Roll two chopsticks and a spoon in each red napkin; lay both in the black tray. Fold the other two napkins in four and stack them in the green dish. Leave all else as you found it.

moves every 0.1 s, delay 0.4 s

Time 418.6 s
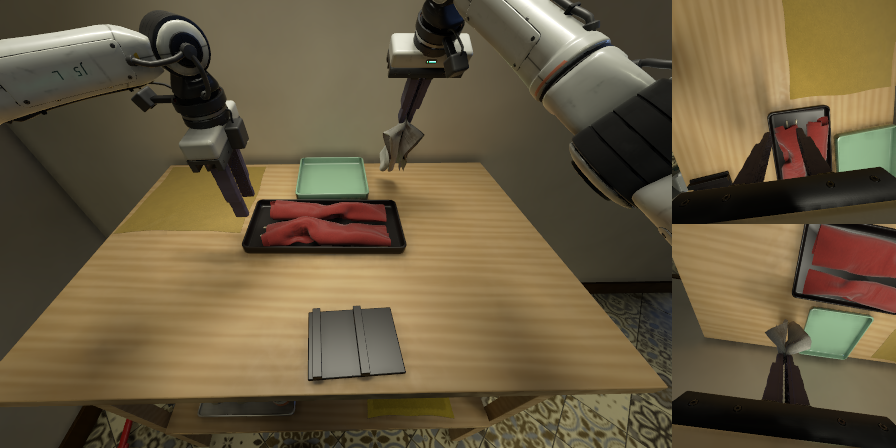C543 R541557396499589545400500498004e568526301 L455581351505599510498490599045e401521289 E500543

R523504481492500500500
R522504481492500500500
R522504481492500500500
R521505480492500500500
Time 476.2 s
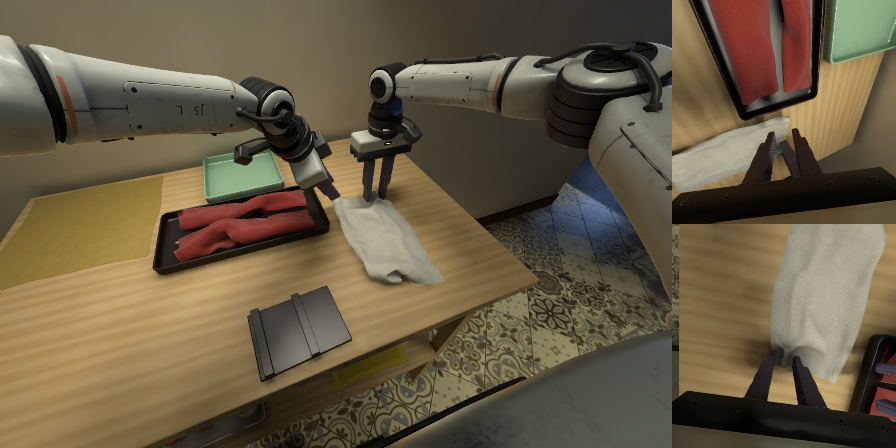C546 R525608379500600499407500463039e571527322 L498590365531585542466468589030e436513278 E480546

R500487499 L500491485495500500500
R500486498 L500495491
R500492499
R501498500 L500500500499500500500
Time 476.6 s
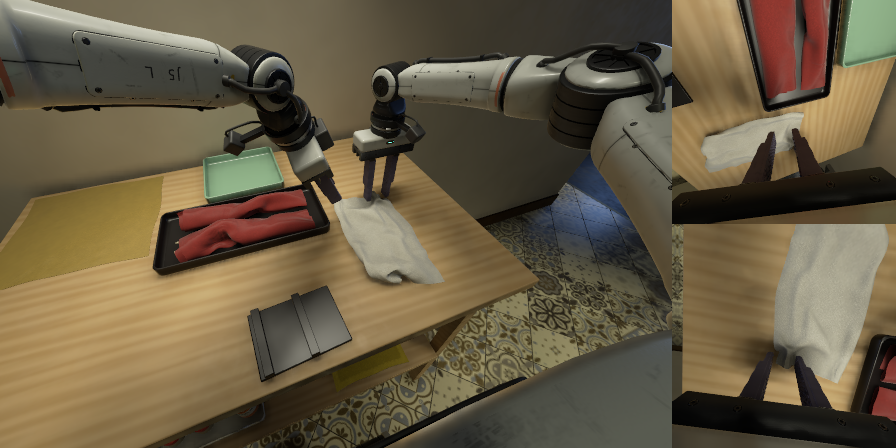C546 R526607380500600499407500463040e572526322 L498583353530590533465478591030e433504274 E480546

hold
L501500500
R500501500500500500497
R499501500 L500500500
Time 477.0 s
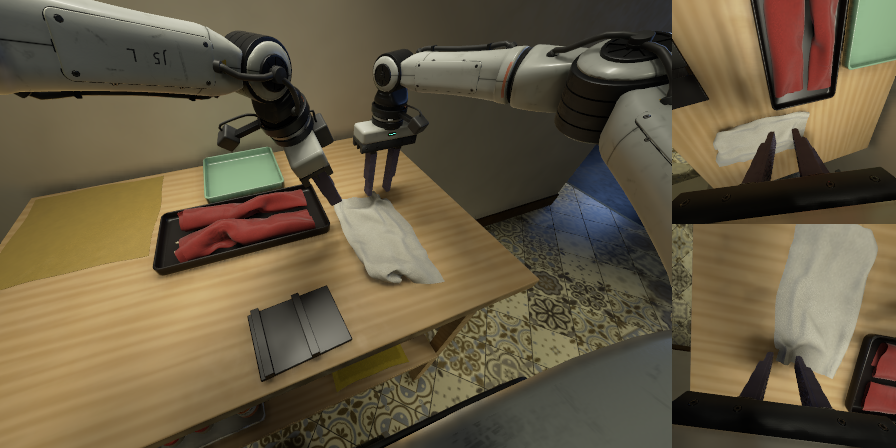C546 R526603379500600499407500463040e573525322 L498582351530590531465480591030e433503273 E480546

R497503499
R495504499501501500500
R495506499501501500492
R496506499
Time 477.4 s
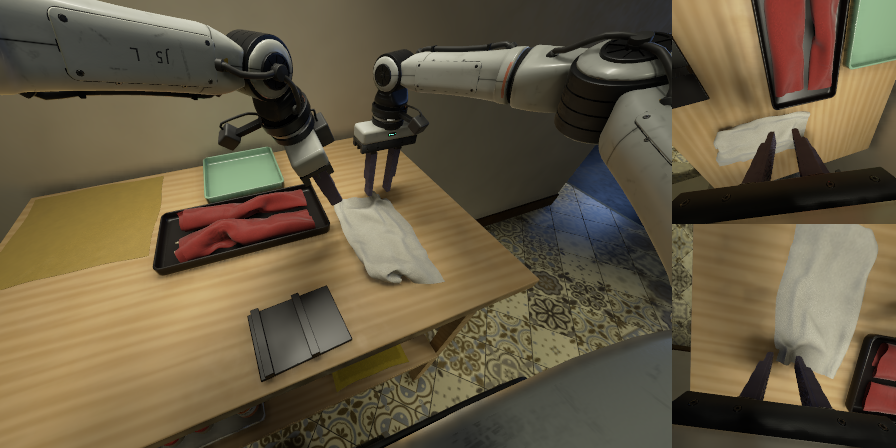C546 R526604379500600499407500463040e572525322 L499582351530590531465481592030e433503273 E480546

R497507499500500500495
R499507500
R500507500
R500505500
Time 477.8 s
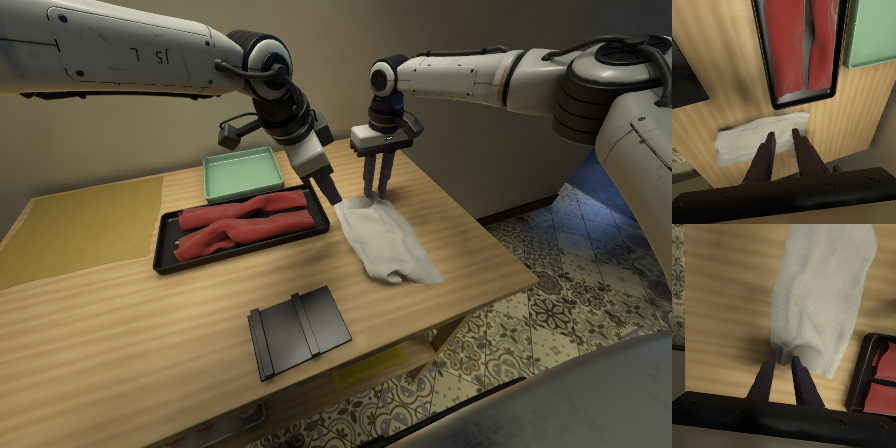C546 R524606379500600500407500464029e572526322 L498582351530590531465481592030e433503273 E480546

R500503500
hold
hold
hold
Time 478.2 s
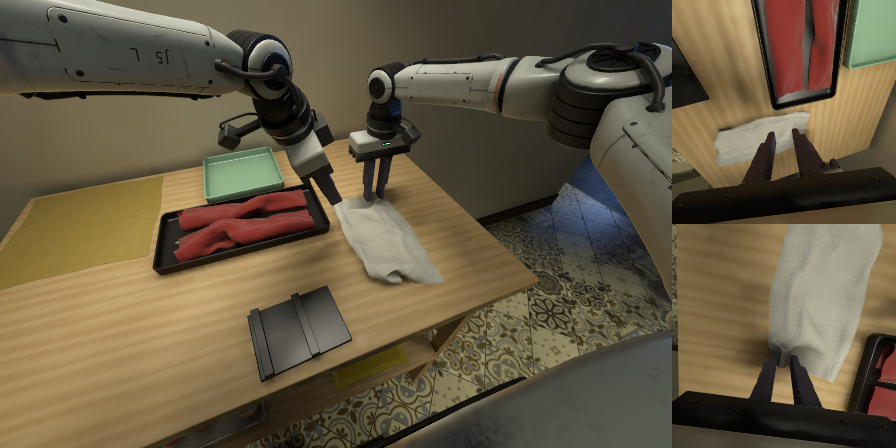C546 R524609379500600500407500464024e571527322 L498582351530590531465481592030e433503273 E480546

hold
R500501500
R500502500
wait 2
R500502500
hold
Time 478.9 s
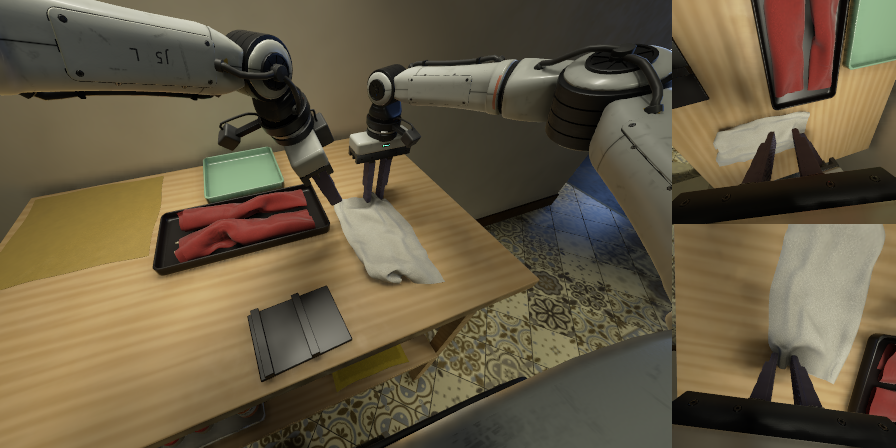C546 R524609379500600500407500464024e571527322 L498582351530590531465481592030e433503273 E480546

hold
R500502500500500500505
R501502501
R502502501500500500510
R503502501
R503502501500500500504
R504503501
R504503501500500500505
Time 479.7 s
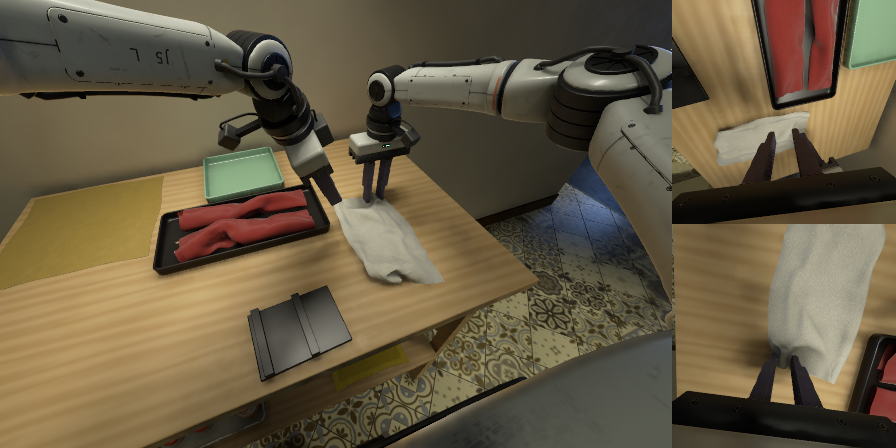C545 R524609379500600500407500464033e572527322 L498582351530590531465481592030e433503274 E480546

R504502501
R504502501500500500505
R504503501
hold
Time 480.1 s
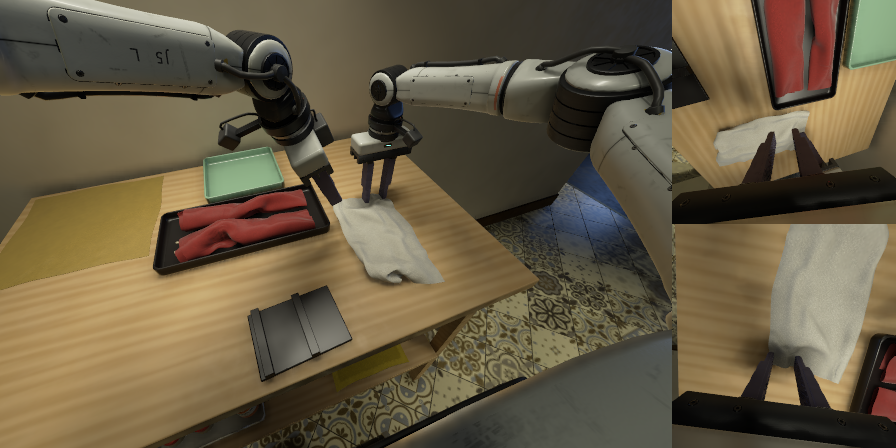C545 R525609379500600500407500464037e572527322 L498582351530590531465481592030e433503274 E480546

hold
R501497500
R502493499499499499500
R503487495
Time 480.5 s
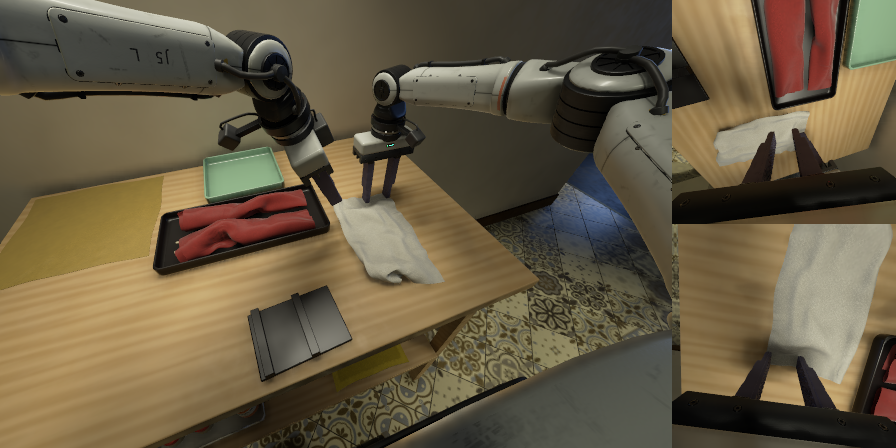C545 R526609380499600501407500464046e573528322 L498582351530590531465481592030e433503274 E480546

R504483488
R507482482
R509485477499500500500
R509489474
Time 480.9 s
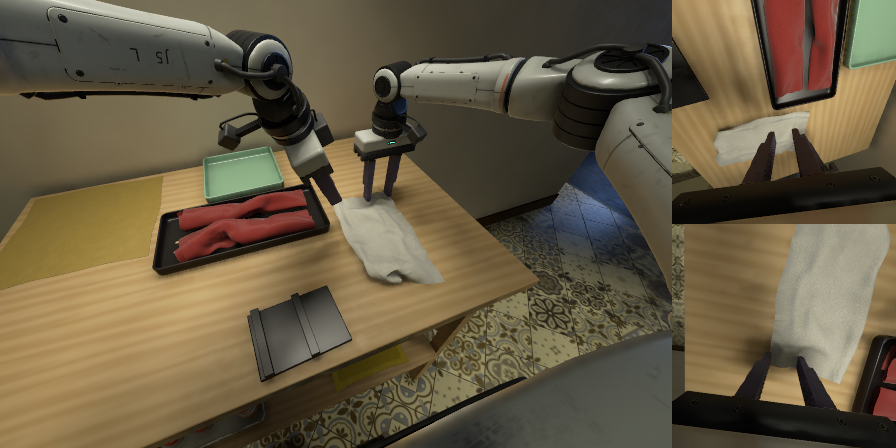C546 R527606379500600500407500464047e574526321 L498582351530590531465481592030e433503273 E480546

R507492472e522491490
R506496471e521493490
R505499470e520495490
R504501470
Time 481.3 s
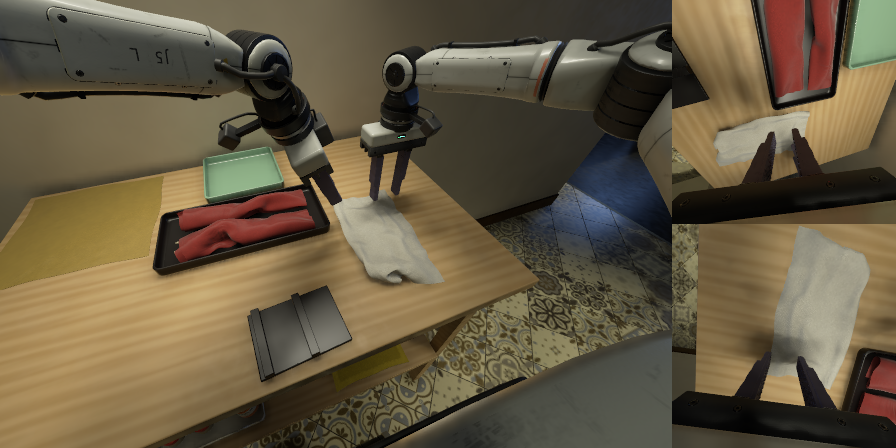C546 R530600369500600500407500464047e584522318 L498582351530590531465481592030e433503273 E480546

R503501470
R504501470
R504501470
R504501470
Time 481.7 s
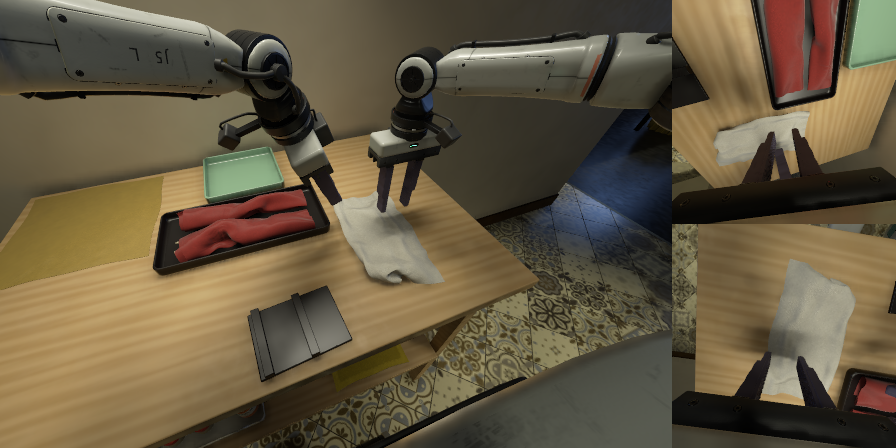C546 R533599358500600500407500464047e591520315 L498582351530590531465481592030e433503273 E480546

R504501470e513498491
R504501470
R503501470
R504501469
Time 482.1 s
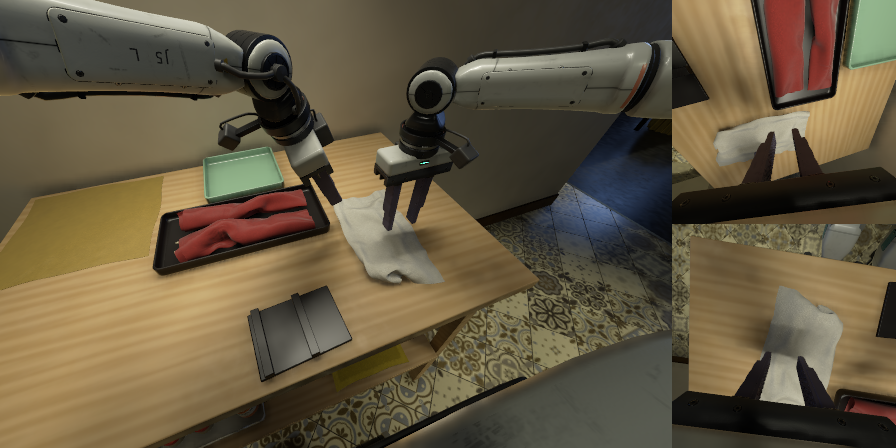C546 R534599343500600500407500464047e600520310 L498582351530590531465481592030e433503273 E480546

R504501470
R504501471
R503501473
R502501480
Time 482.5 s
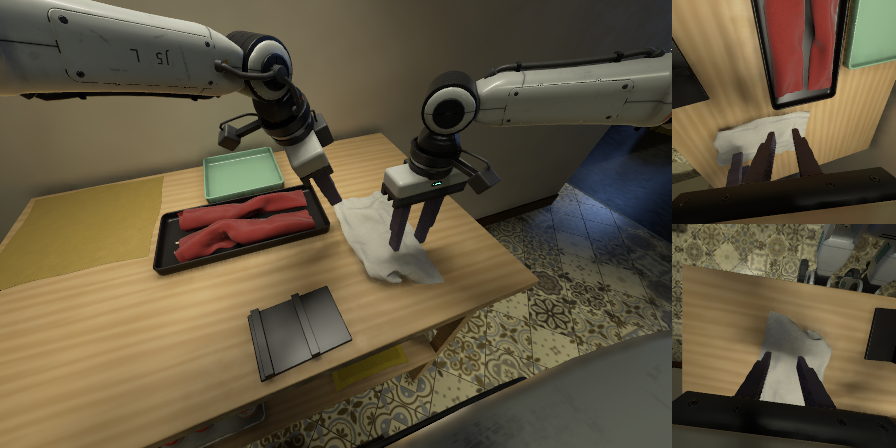C546 R536600330500600500407500464047e606520305 L498582351530590531465481592030e433504273 E480546

R502501488
R501500494
hold
hold
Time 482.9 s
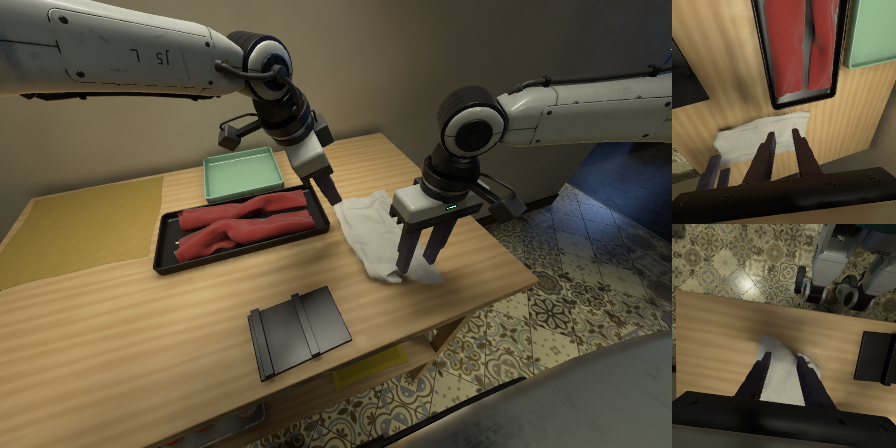C546 R537600319500600500407500464047e610522303 L498582351530590531465481592030e433504274 E480546

hold
R499502500
R499504500
R498507500e497498502
R498509500
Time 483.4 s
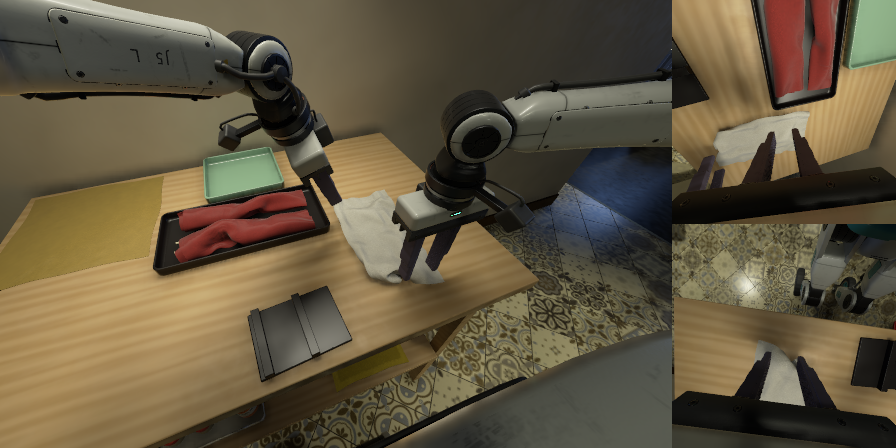C546 R538600317500600500407500464047e610522302 L498582351530590531465481592030e433504273 E480546

R497510500
R497511499
R498511499
R499510500
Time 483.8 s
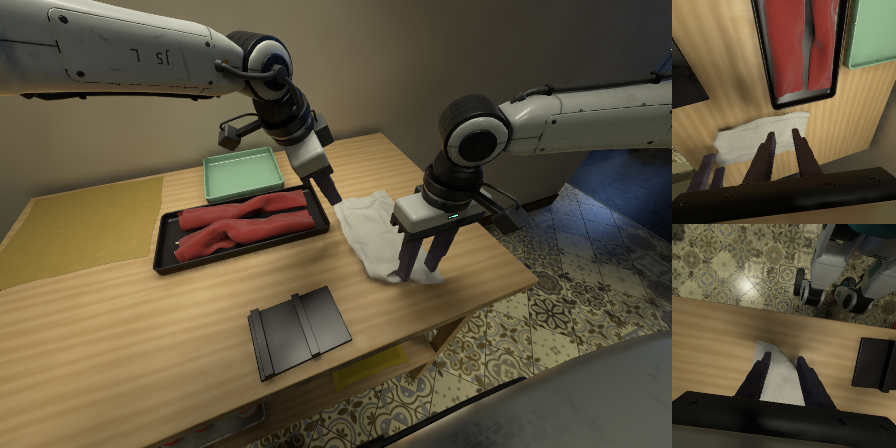C546 R537602317500600499407500464047e609521303 L498582351530590531465481592030e433503273 E480546

R500507500
R500504500
R500502500
hold
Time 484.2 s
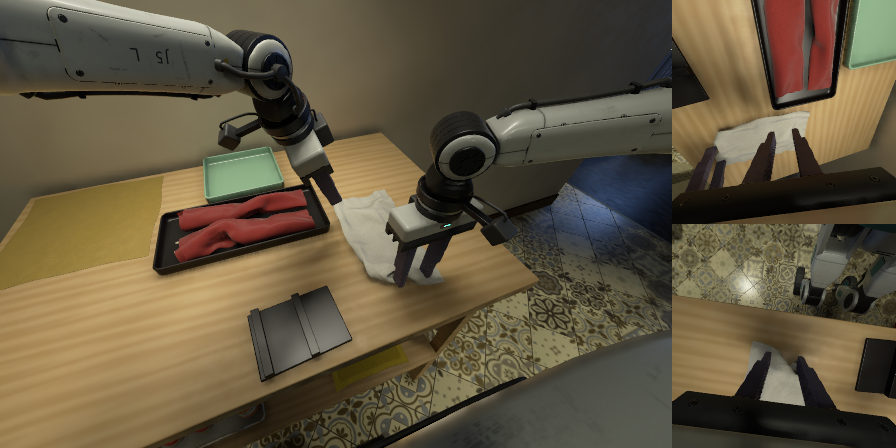C546 R536607317500600499407500464047e608523305 L498582351530590531465481592030e433503273 E480546

hold
hold
R500501500
hold
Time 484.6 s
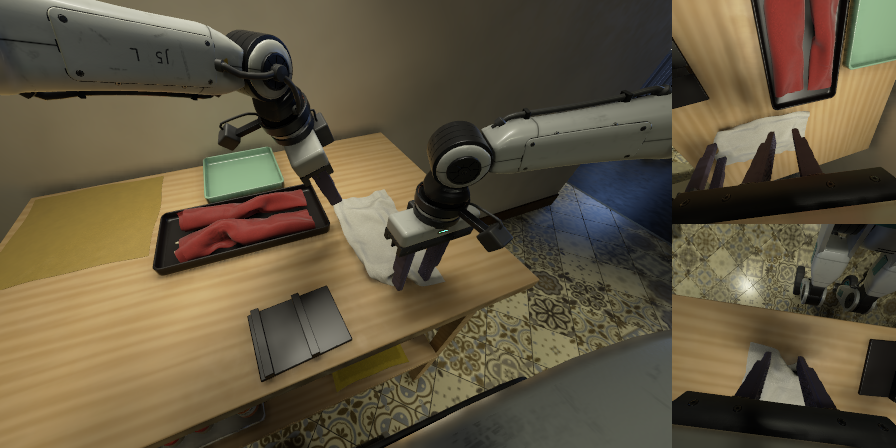C546 R536609317500600499407500464047e608523305 L498582351530590531465481592030e433503273 E480546

R500501500
R500501500
hold
R500501500
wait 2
R500501500500500500505
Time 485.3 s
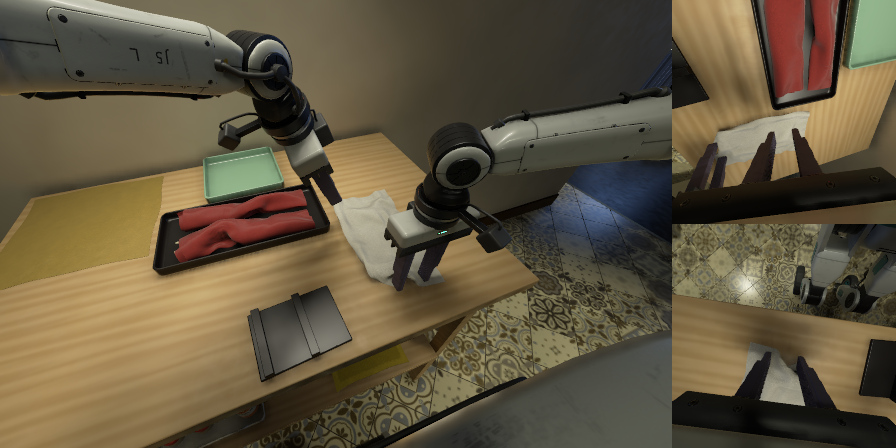C546 R536609317500600499407500464047e608523305 L498582351530590531465481592030e433503273 E480546

R499501499500499500500
R498501498500498500510
R498501498500497500500
R498501498500496500505
R497502498500496500500
R497502498500496500506
R498502497500497501500
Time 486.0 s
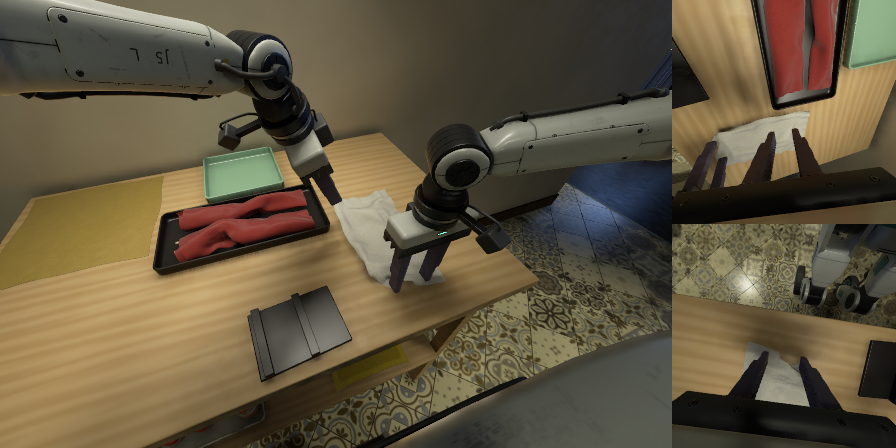C546 R536609317500600500408500462057e607523305 L498582351530590531465481592030e433503273 E480546

R498502497500497501505
R498502497500496500500
R498502497499496500506
R498502497499497500500
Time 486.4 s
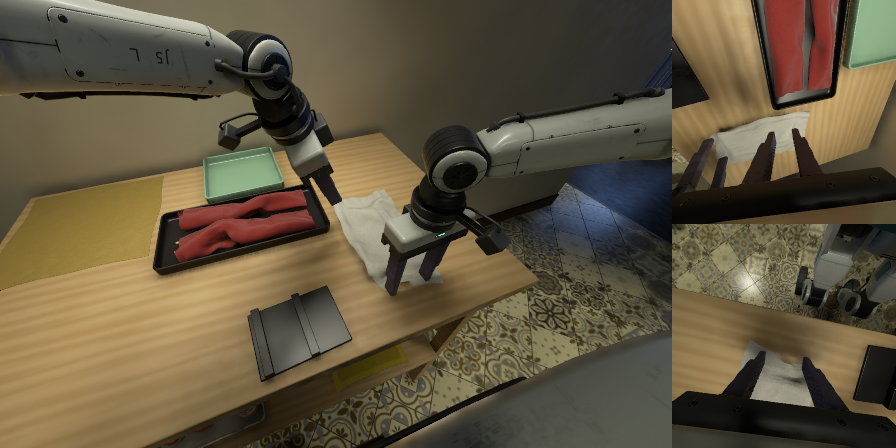C545 R534609316500600500410500457067e607523306 L498582351530590531465481592030e433503274 E480546

R498502497500497500505
R498502497500496500500
R498502497499496500505
R498502496499496501500
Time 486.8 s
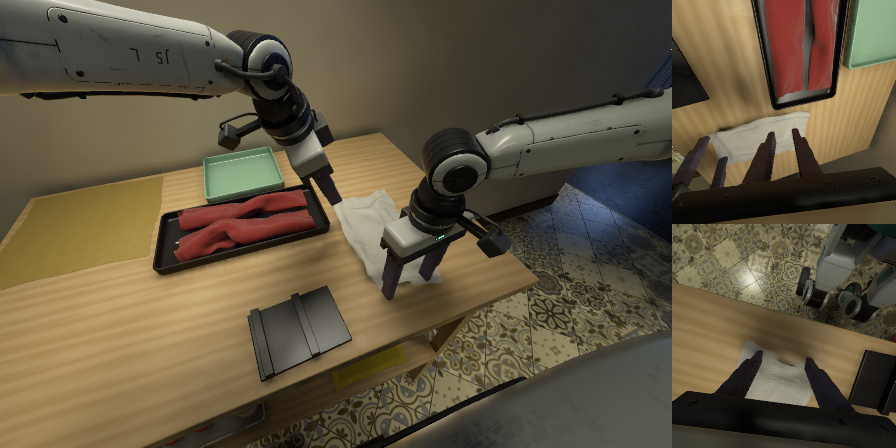C546 R534609315500600500412500452078e606523306 L498582351530590531465481592030e433503274 E480546

R498502497499497501505
R498502497499497501500
R499502497499497500500
hold
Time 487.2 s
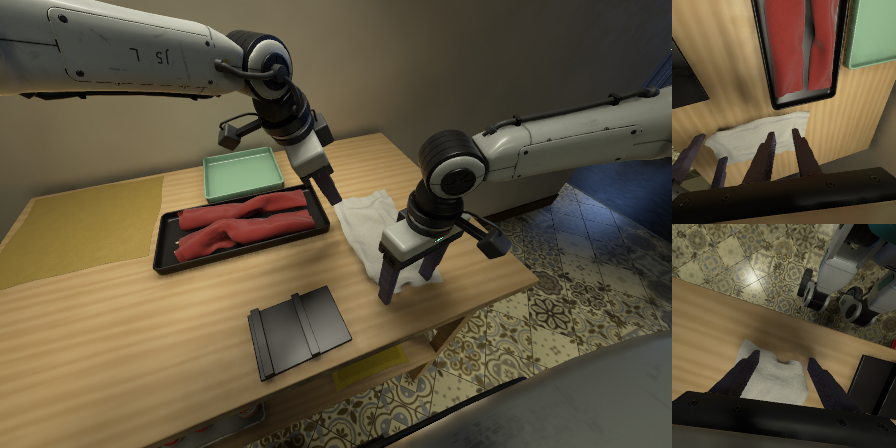C545 R533609314501600500415501448088e605523307 L498582351530590531465481592030e433503274 E480546

hold
hold
R500497500
R500494499499500501497
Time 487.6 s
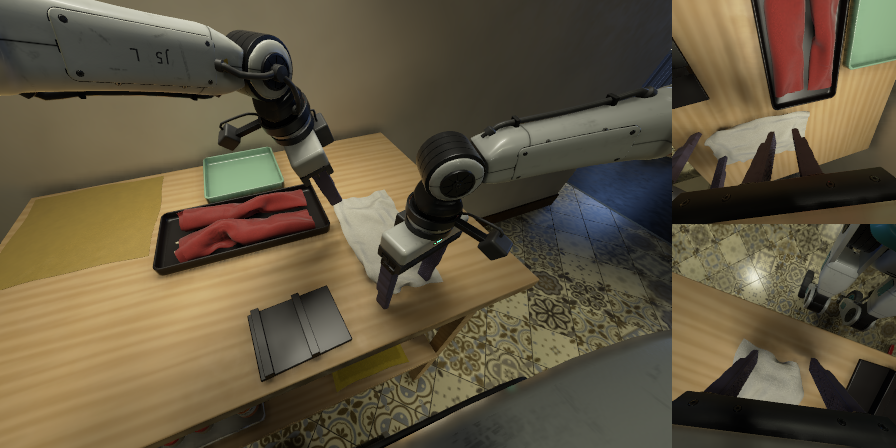C546 R532609313501600500417501445094e604523307 L498582351530590531465481592030e433503273 E480546

R500490500500501501500
R500487501500503501492
R501490502500506500500
R503495503500509500492
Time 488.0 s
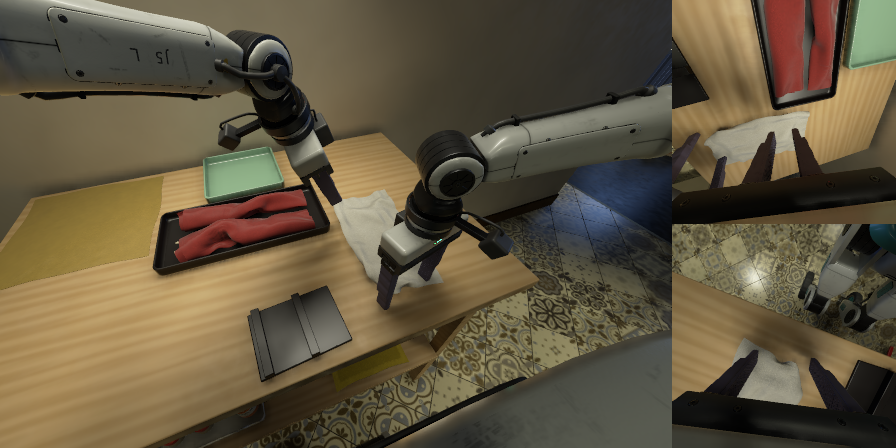C546 R532608313500600500417500444093e605522307 L498582351530590531465481592030e433503273 E480546

R503497503500510500500
R503497503500510501494
R503499504500510501500
R504501505500509500500
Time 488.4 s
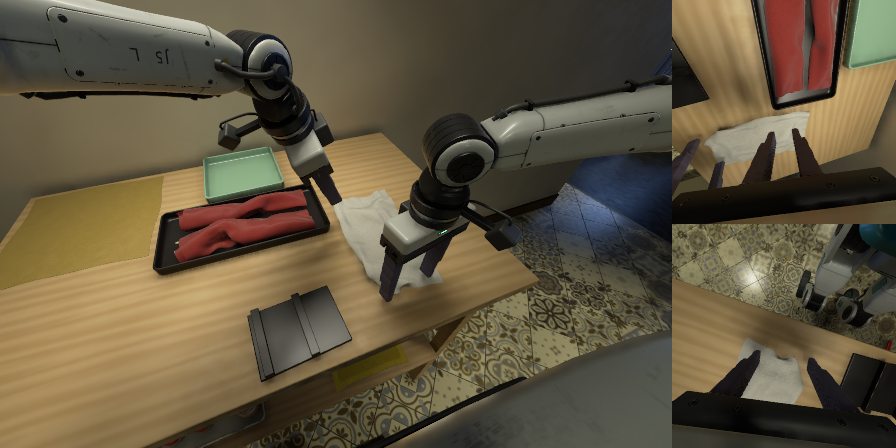C546 R533604313500600500413500451077e606522306 L498582351530590531465481592030e433503273 E480546

R506508506
R507513507
R504513504
R501510502500500500500
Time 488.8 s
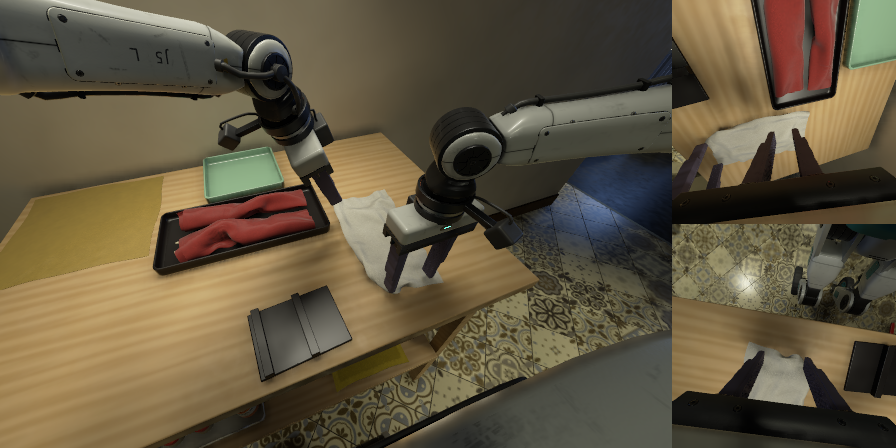C546 R534604315499600500406499465071e608522304 L498582351530590531465481592030e433503273 E480546

R500505500
hold
hold
hold
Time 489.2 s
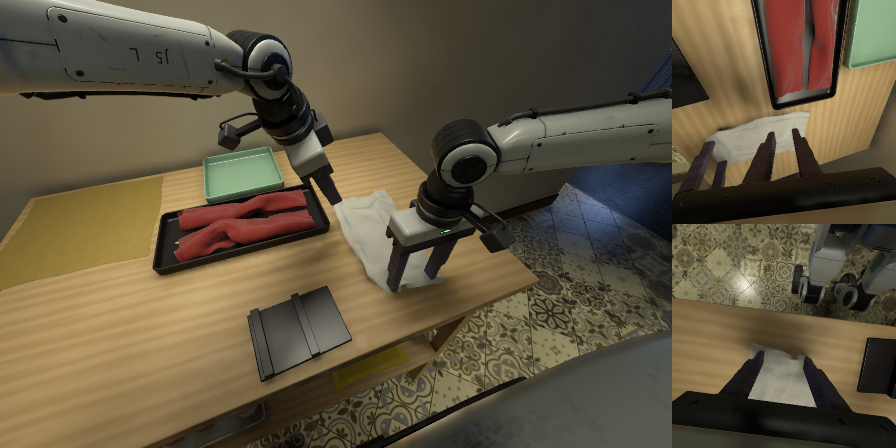C546 R536609317499600500406499466071e609525304 L498582351530590531465481592030e433503273 E480546

R500501500
R500502500
R500502500
R500503500
hold
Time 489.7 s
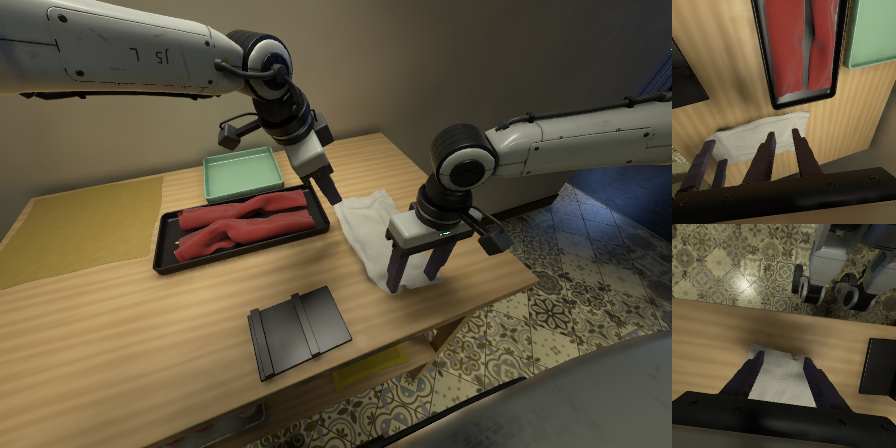C546 R536609317499600500406499466071e609525304 L498582351530590531465481592030e433503273 E480546

hold
hold
R500502500499500501504
R499502499
R499502499500499500508
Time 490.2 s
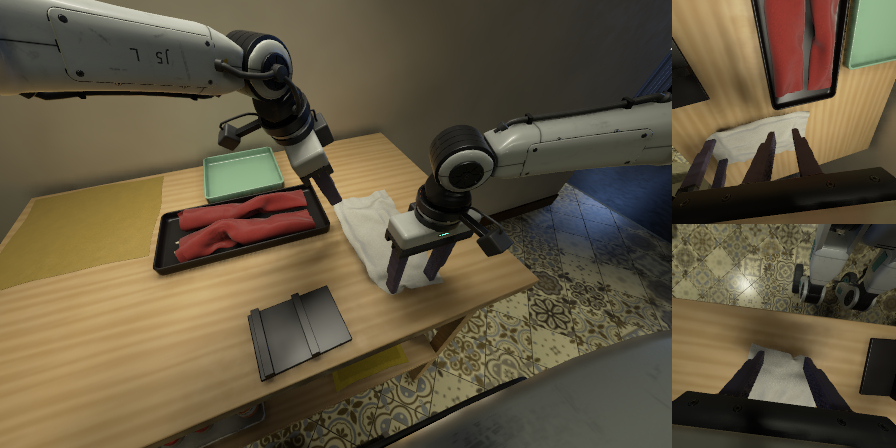C545 R536609317500600500406500466071e609525305 L498582351530590531465481592030e433503274 E480546

R498502498500498500500
R498502498499498501505
R498502498499498501500
R498503498499498500504
R497503497500498500500
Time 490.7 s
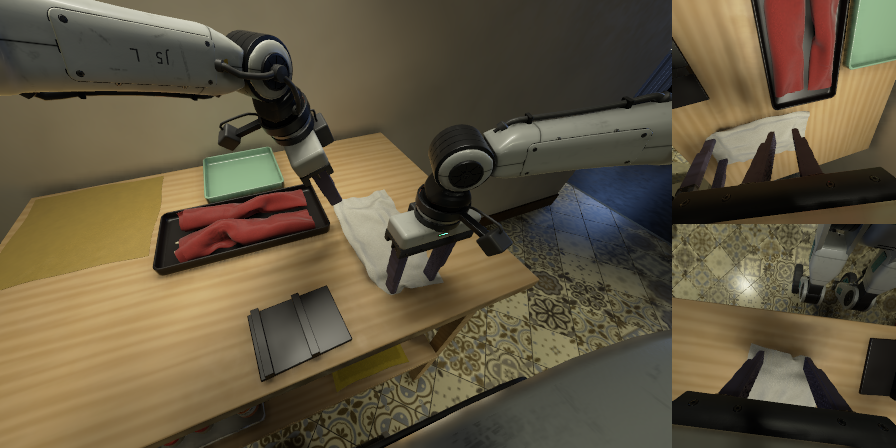C546 R536609317500600500406500465079e608525305 L498582351530590531465481592030e433503273 E480546

R497502497500498501504
R498502497499498501500
R498503498499498501505
R497503498
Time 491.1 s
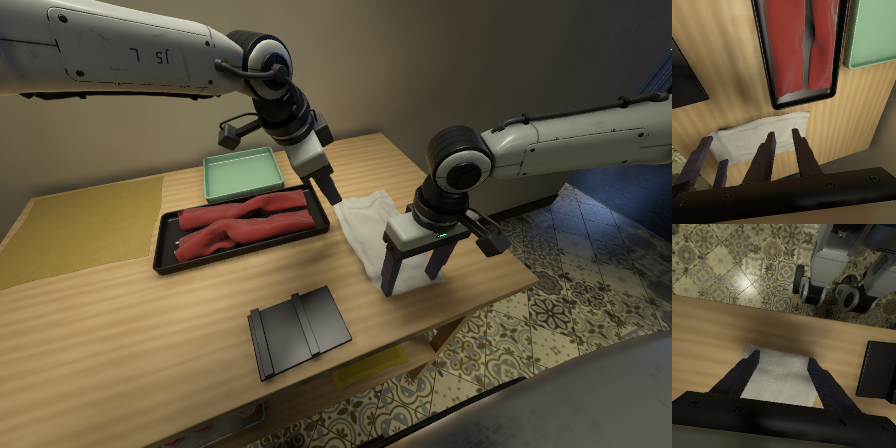C545 R535609316500600500407500462088e607524306 L498582351530590531465481592030e433503274 E480546

R498503498499498500504
R497503497
R497503497499499501505
R497502497499499502500
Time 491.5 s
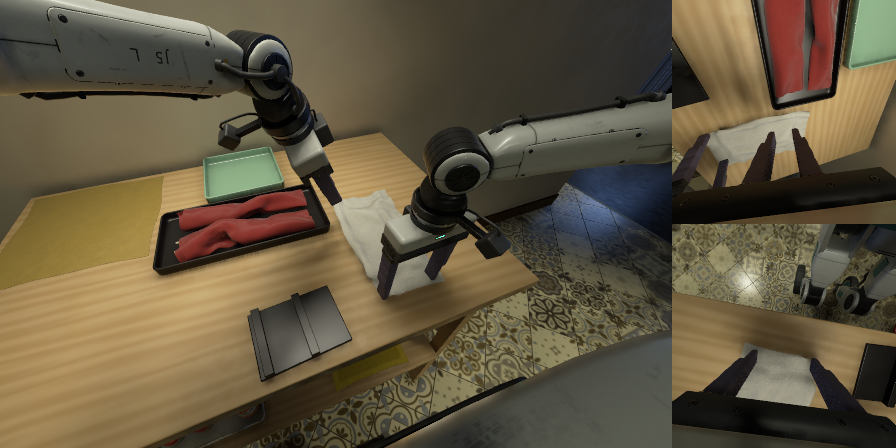C545 R534609316500600501408500460097e607524306 L498582351530590531465481592030e433503274 E480546

R498502497499498501500
hold
hold
hold
